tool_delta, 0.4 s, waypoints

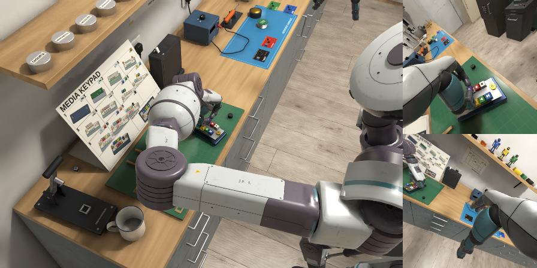R 486 692 1161, 0 100 0, -86 0 51, 119, tips 21 -14 152, 30 130 154, 6 130 155. L 36 1036 943, -6 100 -7, -62 -9 -78, 3, tips 24 -40 134, 27 -72 136, 9 -55 82. Camera 1097, 1 77 64, 100 -1 0

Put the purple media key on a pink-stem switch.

R500500500t500500500i500500500 L501500509500501496497t501496498i501505498m500500501
